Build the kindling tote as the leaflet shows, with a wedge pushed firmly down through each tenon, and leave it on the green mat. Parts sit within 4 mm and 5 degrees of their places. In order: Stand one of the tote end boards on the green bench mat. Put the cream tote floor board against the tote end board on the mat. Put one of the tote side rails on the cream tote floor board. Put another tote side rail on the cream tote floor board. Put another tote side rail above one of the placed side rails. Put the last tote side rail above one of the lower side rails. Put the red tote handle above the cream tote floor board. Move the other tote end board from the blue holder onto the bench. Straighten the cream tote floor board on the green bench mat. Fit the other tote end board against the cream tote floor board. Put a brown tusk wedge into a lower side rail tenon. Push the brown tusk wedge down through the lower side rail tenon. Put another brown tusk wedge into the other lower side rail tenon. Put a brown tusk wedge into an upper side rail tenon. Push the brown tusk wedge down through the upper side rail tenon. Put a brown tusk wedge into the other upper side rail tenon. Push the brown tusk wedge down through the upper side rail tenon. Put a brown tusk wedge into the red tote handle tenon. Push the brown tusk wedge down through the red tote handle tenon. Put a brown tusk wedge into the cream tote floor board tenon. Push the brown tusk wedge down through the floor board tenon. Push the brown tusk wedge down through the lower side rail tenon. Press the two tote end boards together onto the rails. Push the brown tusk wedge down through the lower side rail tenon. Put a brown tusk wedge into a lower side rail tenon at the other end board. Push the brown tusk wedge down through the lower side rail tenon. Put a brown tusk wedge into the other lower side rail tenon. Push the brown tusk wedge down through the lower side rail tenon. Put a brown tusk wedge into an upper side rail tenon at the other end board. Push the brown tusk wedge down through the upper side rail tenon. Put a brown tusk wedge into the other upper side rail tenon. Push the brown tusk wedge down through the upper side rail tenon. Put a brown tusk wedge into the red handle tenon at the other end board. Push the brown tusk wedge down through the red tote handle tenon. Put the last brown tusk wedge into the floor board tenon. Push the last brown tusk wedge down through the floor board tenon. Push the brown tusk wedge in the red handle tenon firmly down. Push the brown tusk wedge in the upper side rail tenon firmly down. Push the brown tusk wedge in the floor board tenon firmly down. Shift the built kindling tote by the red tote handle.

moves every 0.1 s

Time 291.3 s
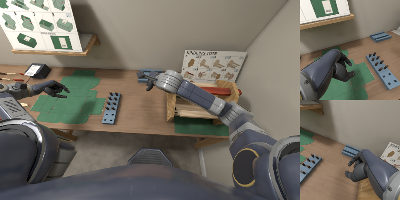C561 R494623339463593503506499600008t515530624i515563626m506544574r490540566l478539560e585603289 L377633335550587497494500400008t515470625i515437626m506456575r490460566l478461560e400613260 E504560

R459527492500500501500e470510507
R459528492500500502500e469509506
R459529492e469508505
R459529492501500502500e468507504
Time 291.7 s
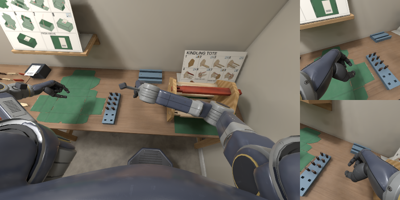C561 R475636335462592503506499600008t515530624i515563626m506544574r490540566l478539560e571607292 L377633335550587497494500400008t515470625i515437626m506456575r490460566l478461560e400613260 E504560

R459529493e467505504
R460529493500500502500e466503503
R460529493e465502502
R460529493500501502500e463500501
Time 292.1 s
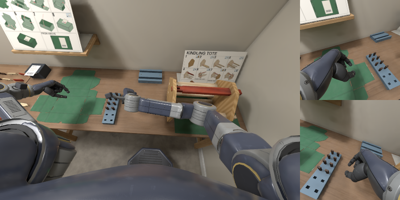C561 R459648333460592503505499600008t515530624i515563626m506544574r490540566l478539560e556609293 L377633335550587497494500400008t515470625i515437626m506456575r490460566l478461560e400613260 E504560

R461528494e463499500
R464525494500500502500e465497499
R474518496
R485511498
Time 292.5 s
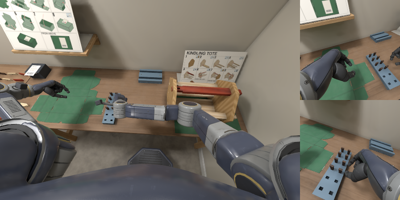C561 R443660331459591503505500600008t515530624i515563626m506544574r490540566l478539560e542608293 L378634335550587497494500400008t515470625i515437626m506456575r490460566l478461560e401613260 E504560

R494504499
hold
hold
R501499499
hold
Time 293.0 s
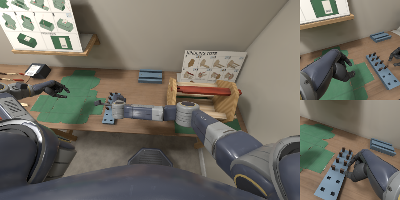C561 R441661331458591503506500600008t515530624i515563626m506544574r490540566l478539560e539608293 L378633335550587497494500400008t515470625i515437626m506456575r490460566l478461560e400613260 E504560

R499502499
R498505499
R496509499
R494513500
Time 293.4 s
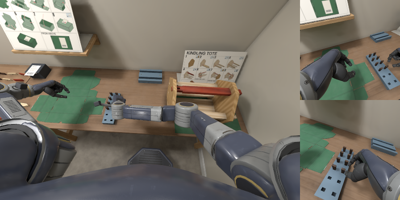C561 R440663331458591503506500600008t515530624i515563626m506544574r490540566l478539560e538608292 L378633335550587497494500400008t515470625i515437626m506456575r490460566l478461560e401613260 E504560

R492515500
R492514500
R495510499500500500500
R498506499
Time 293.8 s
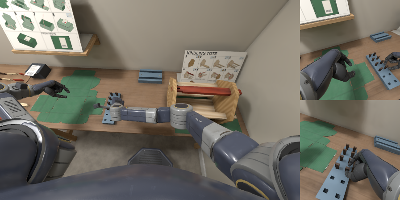C561 R436670331458591503506500600008t515530624i515563626m506544574r490540566l478539560e533608290 L378634335550587497494500400008t515470625i515437626m506456575r490460566l478461560e401613260 E504560

hold
hold
R501499499
hold
Rt500504500i500495500
